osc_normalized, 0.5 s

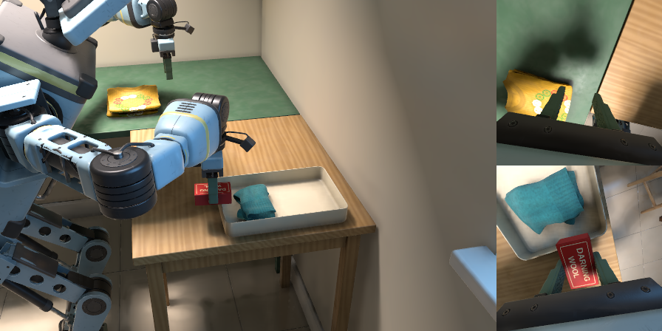R 453 -285 92, -1 -1 -100, -15 -99 1, 49. L 426 339 157, 1 2 -100, -1 -100 -2, 50. Base. Camera 294 -1253 756, 21 83 -52, 97 -25 0

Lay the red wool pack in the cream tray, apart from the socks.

[0.702, 0.061, 0.025, -0.001, 0.004, 0.089, 0.20, 0.000, 0.000, 0.000, 0.000, 0.000, 0.000, 0.10, 0.000, 0.000, 0.000]
